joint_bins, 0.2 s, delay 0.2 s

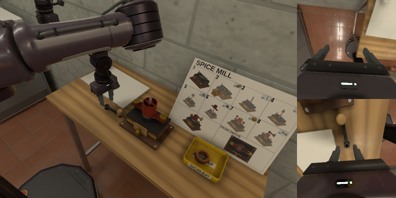R joints 98 31 -123 109 -60 -3 80, 412 -129 52, 0 -1 -100, -100 8 0, 42. L joints 124 53 -125 110 -77 16 143, 456 272 213, 0 0 -100, 0 -100 0, 110. Torso joints 813. Base. Camera 41 -599 625, 61 39 -69, 59 -80 7

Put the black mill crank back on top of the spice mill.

128 128 128 128 128 128 128 97 128 128 128 128 128 128 128 255 128 128 128 128
